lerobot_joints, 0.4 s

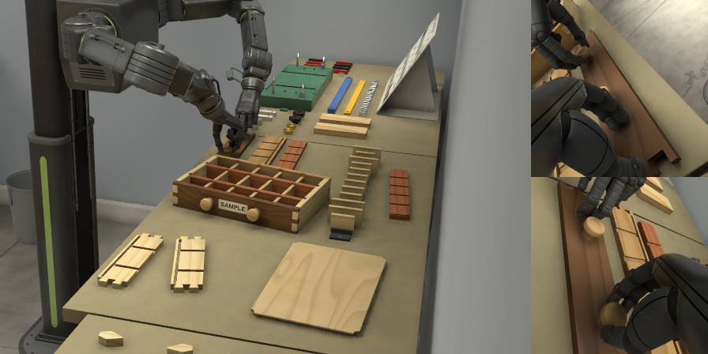R joints 93 43 -118 134 40 -48 62, 378 -52 35, -1 -2 -100, 66 75 -2, 19, tips 11 25 104, 20 56 105, 4 56 105, -8 36 47, -18 35 43. L joints 98 53 -123 123 98 -35 -33, 379 120 25, 1 6 -100, 0 100 6, 39, tips 13 -13 105, 20 -65 105, 5 -65 105, -8 -34 55, -18 -32 50. Torso joints 722. Base. Camera 883 -1866 720, -20 91 -38, 97 23 4
{"right_j1.pos": 92.9, "right_j2.pos": 43.1, "right_j3.pos": -117.8, "right_j4.pos": 133.9, "right_j5.pos": 39.5, "right_j6.pos": -48.4, "right_j7.pos": 62.4, "right_grip.pos": 23, "right_thumb_x.pos": 11.4, "right_thumb_y.pos": 24.7, "right_thumb_z.pos": 104.0, "right_index_x.pos": 20.1, "right_index_y.pos": 55.7, "right_index_z.pos": 105.1, "right_middle_x.pos": 4.2, "right_middle_y.pos": 56.2, "right_middle_z.pos": 104.6, "right_ring_x.pos": -8.2, "right_ring_y.pos": 35.7, "right_ring_z.pos": 47.1, "right_little_x.pos": -18.3, "right_little_y.pos": 34.8, "right_little_z.pos": 42.5, "left_j1.pos": 98.4, "left_j2.pos": 53.4, "left_j3.pos": -123.3, "left_j4.pos": 122.5, "left_j5.pos": 98.2, "left_j6.pos": -34.6, "left_j7.pos": -32.8, "left_grip.pos": 48, "left_thumb_x.pos": 13.0, "left_thumb_y.pos": -13.3, "left_thumb_z.pos": 104.7, "left_index_x.pos": 20.2, "left_index_y.pos": -64.6, "left_index_z.pos": 105.2, "left_middle_x.pos": 5.3, "left_middle_y.pos": -64.8, "left_middle_z.pos": 105.2, "left_ring_x.pos": -8.2, "left_ring_y.pos": -34.1, "left_ring_z.pos": 55.4, "left_little_x.pos": -17.9, "left_little_y.pos": -32.4, "left_little_z.pos": 50.0, "t1.pos": 722.3, "forward.pos": 0.0, "left.pos": 0.0, "turn_left.pos": 0.0}

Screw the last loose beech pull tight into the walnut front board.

{"right_j1.pos": 94.0, "right_j2.pos": 27.8, "right_j3.pos": -118.8, "right_j4.pos": 136.0, "right_j5.pos": 36.9, "right_j6.pos": -83.0, "right_j7.pos": 115.8, "right_grip.pos": 4, "right_thumb_x.pos": 15.1, "right_thumb_y.pos": 47.6, "right_thumb_z.pos": 95.0, "right_index_x.pos": 18.2, "right_index_y.pos": 43.7, "right_index_z.pos": 101.1, "right_middle_x.pos": 5.3, "right_middle_y.pos": 45.0, "right_middle_z.pos": 100.6, "right_ring_x.pos": -8.3, "right_ring_y.pos": 35.1, "right_ring_z.pos": 47.7, "right_little_x.pos": -17.8, "right_little_y.pos": 34.0, "right_little_z.pos": 43.1, "left_j1.pos": 98.9, "left_j2.pos": 52.7, "left_j3.pos": -124.4, "left_j4.pos": 122.1, "left_j5.pos": 97.9, "left_j6.pos": -34.6, "left_j7.pos": -32.3, "left_grip.pos": 49, "left_thumb_x.pos": 12.9, "left_thumb_y.pos": -13.4, "left_thumb_z.pos": 104.7, "left_index_x.pos": 19.9, "left_index_y.pos": -63.5, "left_index_z.pos": 105.3, "left_middle_x.pos": 5.5, "left_middle_y.pos": -68.1, "left_middle_z.pos": 106.3, "left_ring_x.pos": -8.2, "left_ring_y.pos": -34.1, "left_ring_z.pos": 55.0, "left_little_x.pos": -17.7, "left_little_y.pos": -32.4, "left_little_z.pos": 50.0, "t1.pos": 719.6, "forward.pos": 0.0, "left.pos": 0.0, "turn_left.pos": 0.0}
